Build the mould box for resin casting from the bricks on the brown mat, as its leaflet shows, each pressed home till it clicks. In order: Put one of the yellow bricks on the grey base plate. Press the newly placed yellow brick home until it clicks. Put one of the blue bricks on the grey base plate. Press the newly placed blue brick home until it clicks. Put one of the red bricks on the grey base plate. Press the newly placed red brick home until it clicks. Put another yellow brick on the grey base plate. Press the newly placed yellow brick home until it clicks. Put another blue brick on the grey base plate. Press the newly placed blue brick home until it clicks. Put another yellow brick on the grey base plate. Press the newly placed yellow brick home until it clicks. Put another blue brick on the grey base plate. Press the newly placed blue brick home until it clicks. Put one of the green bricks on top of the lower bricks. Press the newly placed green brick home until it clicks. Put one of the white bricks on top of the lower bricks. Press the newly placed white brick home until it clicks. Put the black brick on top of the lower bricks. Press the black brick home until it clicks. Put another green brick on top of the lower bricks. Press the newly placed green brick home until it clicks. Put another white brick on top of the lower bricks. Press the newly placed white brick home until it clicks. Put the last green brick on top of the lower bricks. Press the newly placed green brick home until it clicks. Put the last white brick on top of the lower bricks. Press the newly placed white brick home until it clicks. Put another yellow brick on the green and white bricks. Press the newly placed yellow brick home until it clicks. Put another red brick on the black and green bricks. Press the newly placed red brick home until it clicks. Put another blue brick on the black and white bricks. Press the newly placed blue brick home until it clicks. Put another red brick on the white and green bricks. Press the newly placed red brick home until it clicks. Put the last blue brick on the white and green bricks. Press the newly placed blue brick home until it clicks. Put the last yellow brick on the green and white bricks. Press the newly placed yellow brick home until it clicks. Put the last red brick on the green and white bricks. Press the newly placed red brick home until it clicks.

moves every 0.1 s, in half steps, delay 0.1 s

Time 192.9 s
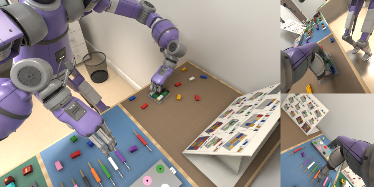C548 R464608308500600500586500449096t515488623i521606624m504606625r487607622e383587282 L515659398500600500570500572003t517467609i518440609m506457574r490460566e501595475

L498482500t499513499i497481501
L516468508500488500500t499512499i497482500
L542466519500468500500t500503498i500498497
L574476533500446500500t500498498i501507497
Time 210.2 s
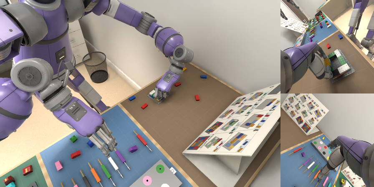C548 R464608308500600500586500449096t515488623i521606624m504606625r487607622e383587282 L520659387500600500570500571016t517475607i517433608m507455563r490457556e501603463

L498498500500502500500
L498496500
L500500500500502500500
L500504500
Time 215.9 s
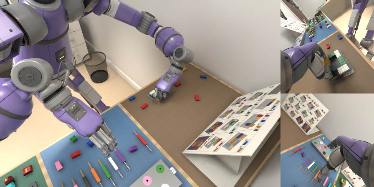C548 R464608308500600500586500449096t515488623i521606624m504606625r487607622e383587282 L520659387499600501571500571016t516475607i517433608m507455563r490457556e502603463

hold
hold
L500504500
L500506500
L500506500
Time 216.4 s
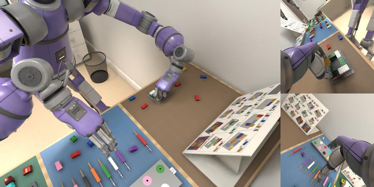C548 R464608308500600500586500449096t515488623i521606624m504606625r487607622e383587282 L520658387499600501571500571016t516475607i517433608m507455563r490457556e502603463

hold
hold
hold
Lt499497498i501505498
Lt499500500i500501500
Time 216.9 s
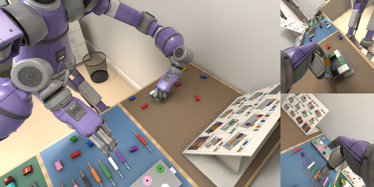C548 R464608308500600500586500449096t515488623i521606624m504606625r487607622e383587282 L520659387499600501571500571016t516475607i517433608m507455563r490457556e502603463

Lt500501500i500499500
Lt500502500i500498500
Lt500503500i500498500
Lt500504500i500497499
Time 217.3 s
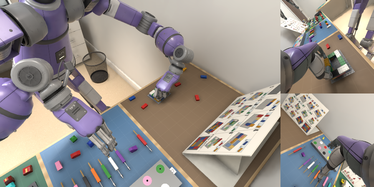C548 R464608308500600500586500449096t515488623i521606624m504606625r487607622e383587282 L520659387499600501571500571019t516477607i517430608m507455563r490457556e502603463

Lt500502500m500500501
Lm500501505r500502505
Lt501499500m500502507r500501505
Lm500502508r500500506
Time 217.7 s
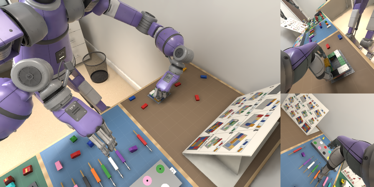C548 R464608308500600500586500449096t515488623i521606624m504606625r487607622e383587282 L520659387499600501571500571022t516479607i517428607m507456567r490459560e502603463

Lm500500506r500501505
L500502500498502499500r500501504
L500502500498504499500r500501503
Lm500500501
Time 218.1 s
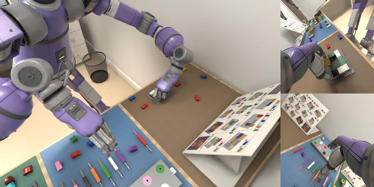C548 R464608308500600500586500449096t515488623i521606624m504606625r487607622e383587282 L520659387500600500572500570021t517478607i517428607m507456573r490459565e502603463

hold
hold
Lt500495500i500505501
hold
Li500505500
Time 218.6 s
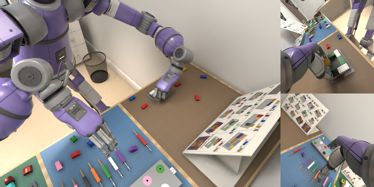C548 R464608308500600500586500449096t515488623i521606624m504606625r487607622e383587282 L520659387500600500572500569017t517476607i517431608m507456574r490460566e502603463

Lt500501499i500501499
Lt501498498i501504497m500500499r500500499
Lt500494498i501507497m500500497r500500497
Lt500493498i501507497
Lt500492498i501508498m500500497r500500497
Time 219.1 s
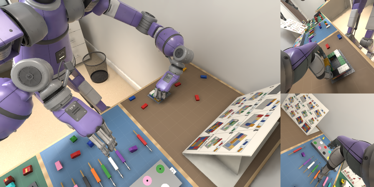C548 R464608308500600500586500449096t515488623i521606624m504606625r487607622e383587282 L520659387500600500572500569016t517475606i517432607m507456573r490459564e502603463

Lm500500497r500500497
Lm500500497
L500498500m500500497r500499497
L500494500
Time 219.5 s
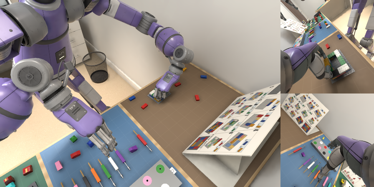C548 R464608308500600500586500449096t515488623i521606624m504606625r487607622e383587282 L520659387500600500572500569015t517475607i517432608m507456568r490459560e502603463

Lm500500497r500499497
hold
Lm500500497r500499498
hold
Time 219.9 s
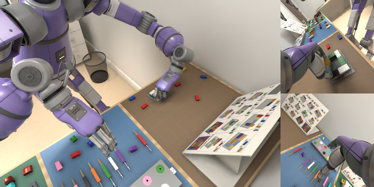C548 R464608308500600500586500449096t515488623i521606624m504606625r487607622e383587282 L520658387500600500572500569015t517475607i517432608m507456565r490458557e502603463

hold
Lm500499499r500499499
hold
L500504502
L500508502
L500510500
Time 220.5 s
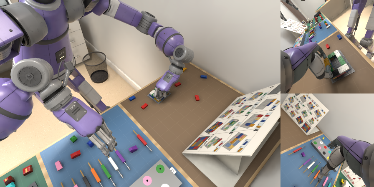C548 R464608308500600500586500449096t515488623i521606624m504606625r487607622e383587282 L520659387500600500572500569016t517475607i517432608m507455563r490457556e502603463

hold
L500500500
L500492500
hold
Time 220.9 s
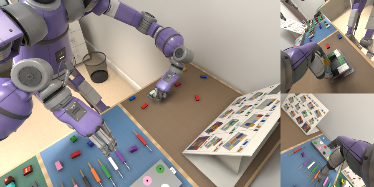C548 R464608308500600500586500449096t515488623i521606624m504606625r487607622e383587282 L520659387500600500572500569016t517475606i517432608m507455563r490457556e502603463

L500494500
hold
hold
L500504500t501494498i501507497
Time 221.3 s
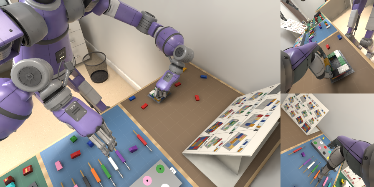C548 R464608308500600500586500449096t515488623i521606624m504606625r487607622e383587282 L520658387500600500572500569016t517475607i517432608m507455563r490457556e502603463

L500508500t500498499i500502499
Lt500501500i500499500
L500498500t500502500
L500484500t500503500i500498500
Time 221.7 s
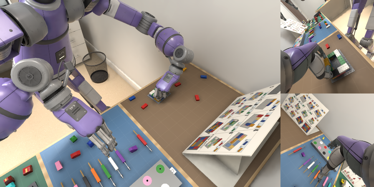C548 R464608308500600500586500449096t515488623i521606624m504606625r487607622e383587282 L520659387500600500572500569017t517475607i517431608m507455563r490457556e502603463

L500472500t500503500i500498500
L500478500t499502500i499497500m500500501
Lm500501505r500502504
Lm500500506r500501505
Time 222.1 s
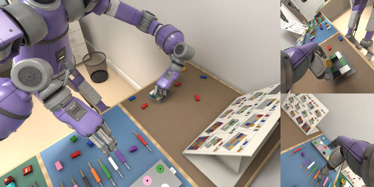C548 R464608308500600500586500449096t515488623i521606624m504606625r487607622e383587282 L520655387500600500572500569022t516479607i517429608m507455564r490457556e502602464

Lm500500506r500501505
Lt501497500i501504500m500500507r500502507
Lt501491500i501509500
Lt501488500i501511500
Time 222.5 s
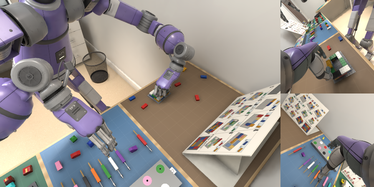C548 R464608308500600500586500449096t515488623i521606624m504606625r487607622e383587282 L520655387500600500572500569017t517476607i517432608m507456573r490460565e502602464

Lt500499500i500501499
Lt500499499i500502498m500500498r500499499
Lt500503500i500503500m499500500r500500501
Lt501498500r500500501
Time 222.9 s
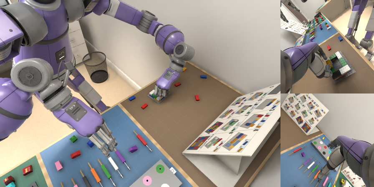C548 R464608308500600500586500449096t515488623i521606624m504606625r487607622e383587282 L520655387500600500572500569010t517471606i518436607m507456573r490460565e502602464

Lt500496500
Lt500495500m500500501
Lt500499499i500501499
Lt501499499i501504498m500500499r500500499
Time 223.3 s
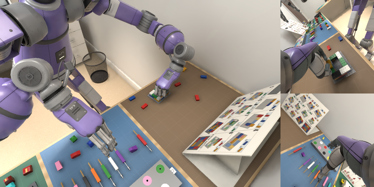C548 R464608308500600500586500449096t515488623i521606624m504606625r487607622e383587282 L520655387500600500572500569005t517468607i518439608m506457574r490460566e502602464

Lt501500500i500501500m500500501r501500500
Li500501500m500500501
Lt500499500i500499500m500500501
Li500499500
Lr499500500
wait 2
L502506500500498500500
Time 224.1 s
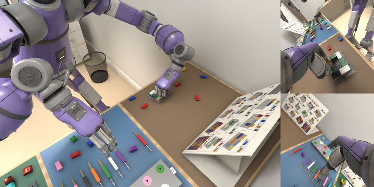C548 R464608308500600500586500449096t515488623i521606624m504606625r487607622e383587282 L520655387500600500572500569003t518466606i518440608m506457574r490460566e502602464

L504514499500496500500
L502526500
L499532502
L499534504t499500501
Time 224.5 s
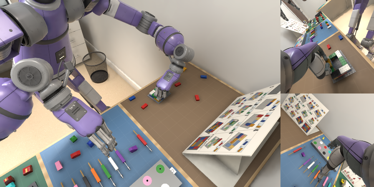C548 R464608308500600500586500449096t515488623i521606624m504606625r487607622e383587282 L520657387500600499571501571002t518466605i519441606m506457574r490460566e502603463

L499534504
L499532506t500500502i499499503m500500499r500500499
Lt500498501i500501502m500500497r500500497
Lt501496500i500503501
Lm500500497r500500497
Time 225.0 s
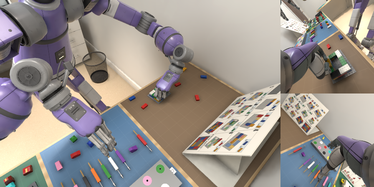C548 R464608308500600500586500449096t515488623i521606624m504606625r487607622e383587282 L520658387500600499571501571000t518463602i519442603m506457572r490460564e502603463

Lm500500497r500500497
L502526508m500500497
L501520506t500499502m500500497r500500497
L501512506
L501504504i500501503m500500497r500499497
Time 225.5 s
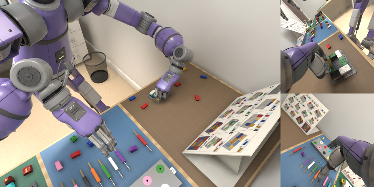C548 R464608308500600500586500449096t515488623i521606624m504606625r487607622e383587282 L520658386500600499571501571000t518461602i519443603m506457568r490460560e502603463

L501500504t500500502m500500497
Lt500501502i500500503m500500497r500499498
Lt500502501i499499502m500499499r500498499
Lt500503501i499498502m500499501r500499501
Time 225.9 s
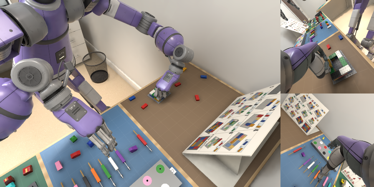C548 R464608308500600500586500449096t515488623i521606624m504606625r487607622e383587282 L520658387500600500571500571000t518461604i519444605m506457565r490459558e502603463

L500504502t500503501m500500503r500500503
L500502502m500500502
L500490502t500504503i499495502m500500502r500501503
L503476503500498500500t500506500i499491502m500500502r500501505
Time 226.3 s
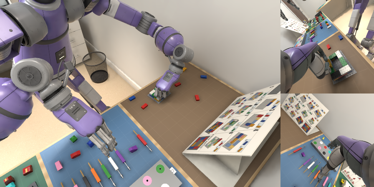C548 R464608308500600500586500449096t515488623i521606624m504606625r487607622e383587282 L520657387500600500571500571000t518463605i519443606m506456567r490458560e502603463

L513468511500482500500t499510501i498490501m500502505r500501505
L524470521500464500500t499508501i499492500m500500506r500501504e496476544
L538482536500442500500t499506501m500500505
L546494546500426500500
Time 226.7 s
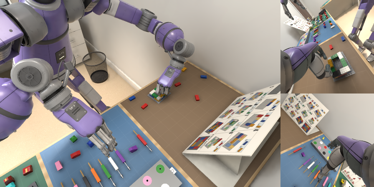C548 R464608308500600500586500449096t515488623i521606624m504606625r487607622e383587282 L523652390500600500558500582014t517474607i517432607m506457572r490460565e501599471

L550500554500418500500
L552500553500418500500
L552502551500418500500
L551508549500420500500
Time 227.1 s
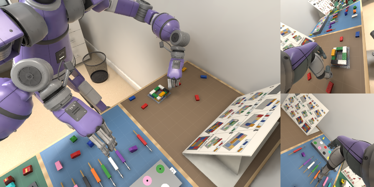C548 R464608308500600500586500449096t515488623i521606624m504606625r487607622e383587282 L534651401500600500504500600016t517475607i517431607m506457574r490460566e495592485

L543520543500430498500
L536534537500442498500
L525546525500458500500
L519550518500472500500
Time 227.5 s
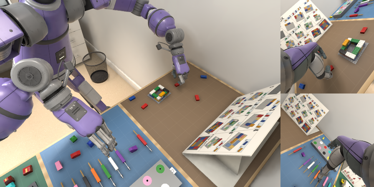C548 R464608308500600500586500449096t515488623i521606624m504606625r487607622e383587282 L542656409500600500458500591016t517475607i517431607m506457574r490460566e491591490

L508536508500486500500
hold
hold
L500500500500500500500
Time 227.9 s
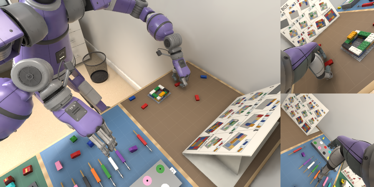C548 R464608308500600500586500449096t515488623i521606624m504606625r487607622e383587282 L544662411500600500450500587016t517475607i517431607m506457574r490460566e491593489

L500502500t500497500i500502501
L500512500500498500500t501495500i501505501
L498520500
L498518500i501506500
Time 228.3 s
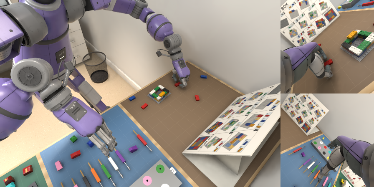C548 R464608308500600500586500449096t515488623i521606624m504606625r487607622e383587282 L544664411500600500449500586011t517471607i518435608m506457574r490460566e490594489

Li500506500
L500500500t500499500i500506500
Lt500498500i501506500
Lt500497500i501506500
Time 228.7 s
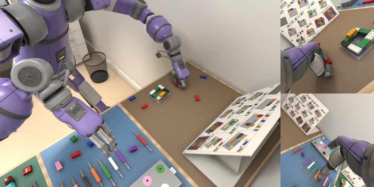C548 R464608308500600500586500449096t515488623i521606624m504606625r487607622e383587282 L544665411500600500449500586006t518470607i518441609m506457574r490460566e490594489

Lt500500499i500502499
Lt500496498i500504497m500500499r500500499
L500498500t501493496i501506495m500500497r500500497
L502488500t501492496i502507495
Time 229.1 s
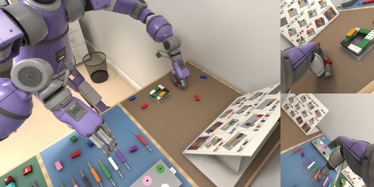C548 R464608308500600500586500449096t515488623i521606624m504606625r487607622e383587282 L544665411500600500449500586004t518469606i518442608m506457573r490460565e490594489

L499470496t501492496i502509495m500500497r500500497
L486448485500494500500i502510495m500500497r500500497
L471436472500488500500t500493497m500500497
L452452456500482500500m500500497r500499497e502498500
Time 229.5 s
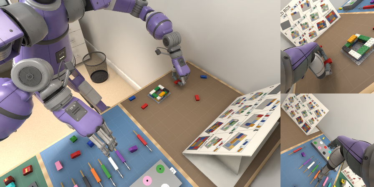C548 R464608308500600500586500449096t515488623i521606624m504606625r487607622e383587282 L542657409500600500447500585004t518468606i519441609m506457569r490460561e491592490

L442482446500478500500e498526484
L443502444500476500500m500500497r500499497e494544477
L451508452500480500500e491548473
L465510467500486500500m500500497r500499498
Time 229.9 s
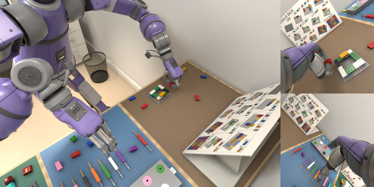C548 R464608308500600500586500449096t515488623i521606624m504606625r487607622e383587282 L530654397500600500434500575004t518468607i519441609m506457565r490459557e490598487

L478512479500492500500
L489508490
Lm500499499r500499499
hold
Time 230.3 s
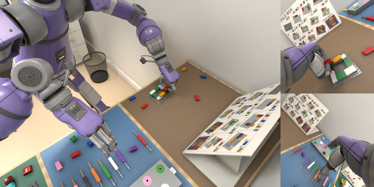C548 R464608308500600500586500449096t515488623i521606624m504606625r487607622e383587282 L527655394500600500431500572004t518468607i519441609m506456563r490457556e489602484

hold
L500510500500498500500
L500518500
L498516499
L497510497
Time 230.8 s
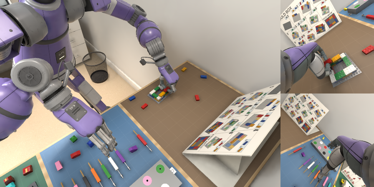C548 R464608308500600500586500449096t515488623i521606624m504606625r487607622e383587282 L527658395500600500430500572004t518468607i519441609m506456563r490457556e488603484

L497508497
L498508499
L500508500
L500506500
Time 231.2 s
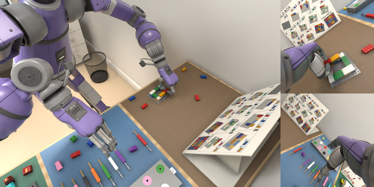C548 R464608308500600500586500449096t515488623i521606624m504606625r487607622e383587282 L527659394500600500430500572004t518468607i519441609m506456563r490457556e488604484

L500500500502500500500
L500492500
L500492500
hold
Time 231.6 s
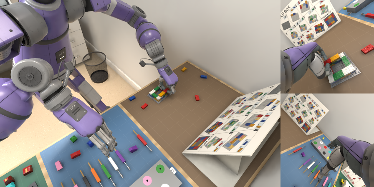C548 R464608308500600500586500449096t515488623i521606624m504606625r487607622e383587282 L527658394501600501430500572004t518468607i519441609m506456563r490457556e488604483

hold
hold
L500502500t500496498i500505497
L500506500t501500500i500501500
Lt500501500i500499500
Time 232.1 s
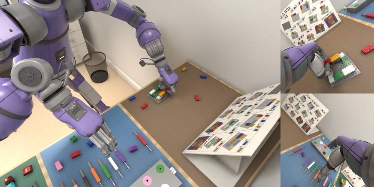C548 R464608308500600500586500449096t515488623i521606624m504606625r487607622e383587282 L527658394501600501430500572004t518468607i518441609m506456563r490457556e488604483

L500500500t500502500i501498500
L500484500t500503501i500498500
L500472500t500504501i500497499
L500478500t499502499i499496499m500500502r500501502
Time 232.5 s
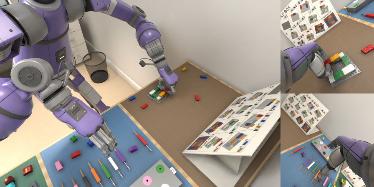C548 R464608308500600500586500449096t515488623i521606624m504606625r487607622e383587282 L527657394501600501430500572008t519470607i519439609m506456563r490457556e488603484

Lt499499499m500501506r500501505
L500500500i499499500m500500506r500503506
Lm500500506r500502506
L500500500500506500500t500497500i500503500m500500506r500501506
